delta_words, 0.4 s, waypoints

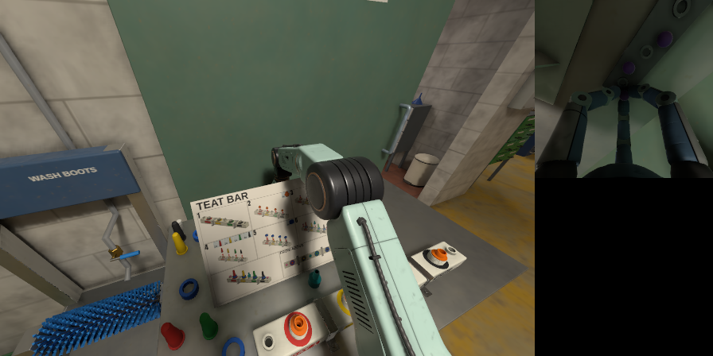R 57 551 576, 0 100 0, -43 0 90, 13, tips 0 -14 146, 13 7 146, -12 6 146. Base. Camera 574, 0 56 83, 100 0 0

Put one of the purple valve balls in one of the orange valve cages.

R right 13 up 49 away 4 close 13t500503499i497498498m503499499 B500500500
